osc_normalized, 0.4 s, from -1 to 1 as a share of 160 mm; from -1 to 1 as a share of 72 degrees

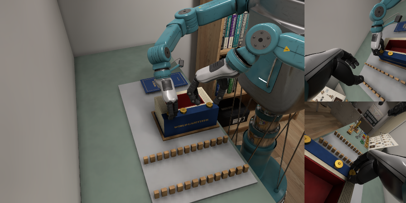R 532 54 129, 0 1 -100, 10 100 1, 23, tips 16 26 126, 24 62 125, 7 66 127. L 483 228 311, 0 0 -100, -90 43 0, 35, tips 16 -22 124, 24 -72 126, 7 -72 125. Base. Camera 756 698 748, -18 -75 -64, -96 28 -5

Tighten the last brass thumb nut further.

[-0.001, -0.002, -0.002, -0.004, 0.000, -0.012, 0.90, 0.022, 0.140, -0.076, -0.017, -0.033, -0.026, -0.005, -0.063, -0.042, 0.000, 0.000, 0.000, 0.000, 0.000, 0.000, 0.26, 0.000, 0.000, 0.000, 0.000, 0.000, 0.000, 0.000, 0.000, 0.000, 0.000, 0.000, 0.000]
